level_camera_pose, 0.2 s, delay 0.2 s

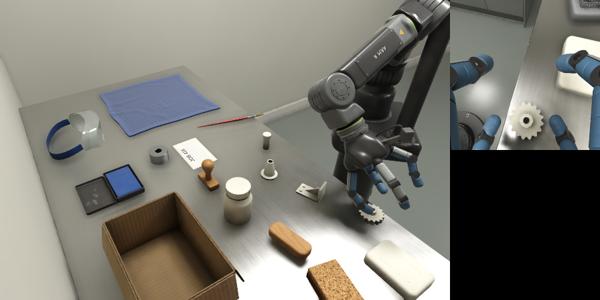R 350 513 504, 53 71 -47, -84 50 -20, 95, tips 0 -56 147, 56 0 146, 0 56 146, -56 0 146. Camera 596, 0 61 79, 100 1 0
R587628376553571453416550480095t500500500i500500500m500500500r500500500

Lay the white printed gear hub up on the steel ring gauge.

R587635376553571453416550480086t500504500i496500500m500496500r504500500
